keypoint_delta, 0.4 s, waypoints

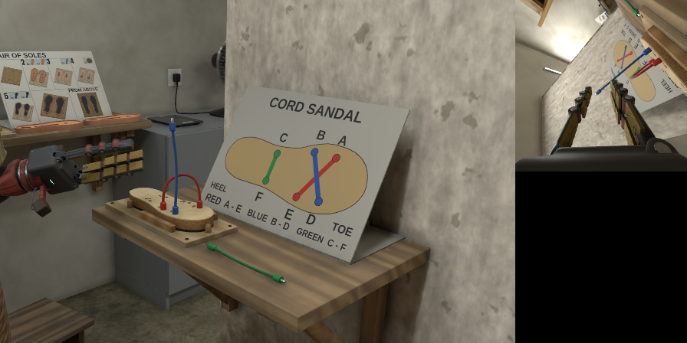R -236 249 995, 96 -26 -4, 23 74 64, 40. Camera 407, 1 26 96, 100 -4 0

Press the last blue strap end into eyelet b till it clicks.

R515486530498529458494460498
